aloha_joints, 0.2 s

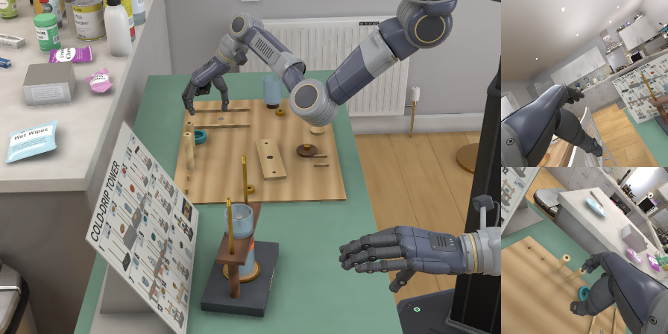R joints 58 55 58 74 -13 -87 -58, 174 -736 156, 0 1 -100, 60 -80 -1, 70, tips 15 5 124, 24 89 125, 6 89 125, -10 40 66, -22 39 59. L joints 4 63 -36 38 107 -47 -67, 712 -67 289, 26 -68 -69, -43 56 -71, 96, tips 15 12 123, 21 -106 124, 4 -106 125, -13 -107 122, -28 -104 102. Torso joints 621. Base. Camera 1501 203 1013, -72 -44 -54, -50 86 -3
[0.077, 1.101, -0.625, 0.668, 1.862, -0.815, -1.174, 1.00, 0.015, 0.012, 0.123, 0.021, -0.106, 0.124, 0.004, -0.106, 0.125, -0.013, -0.107, 0.122, -0.028, -0.104, 0.102, 1.004, 0.952, 1.008, 1.292, -0.230, -1.514, -1.019, 0.73, 0.015, 0.005, 0.124, 0.024, 0.089, 0.125, 0.006, 0.089, 0.125, -0.010, 0.040, 0.066, -0.022, 0.039, 0.059, 0.621, 0.000, 0.000, 0.000]

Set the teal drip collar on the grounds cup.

[0.077, 1.101, -0.625, 0.667, 1.862, -0.815, -1.174, 1.00, 0.015, 0.012, 0.123, 0.021, -0.106, 0.124, 0.004, -0.106, 0.125, -0.013, -0.107, 0.122, -0.028, -0.104, 0.102, 1.170, 1.027, 0.983, 1.037, -0.234, -1.407, -1.090, 0.73, 0.015, 0.004, 0.124, 0.024, 0.089, 0.125, 0.006, 0.089, 0.125, -0.010, 0.040, 0.066, -0.021, 0.039, 0.060, 0.621, 0.000, 0.000, 0.000]
